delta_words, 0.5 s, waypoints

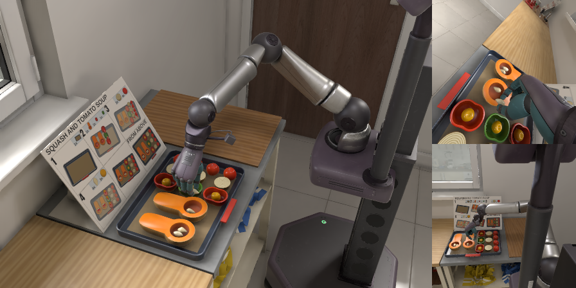R -55 999 1016, 6 99 12, -43 14 -89, 4, tips 15 33 125, 16 59 126, 7 44 70, -10 41 63, -21 39 57. Base. Camera 1080, 1 63 78, 100 -1 0

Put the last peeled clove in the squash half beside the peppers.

R left 2 down 8 near 27 ccw 4 close 4t500504499i500497499m500500500r500500500l500500500 B500500500
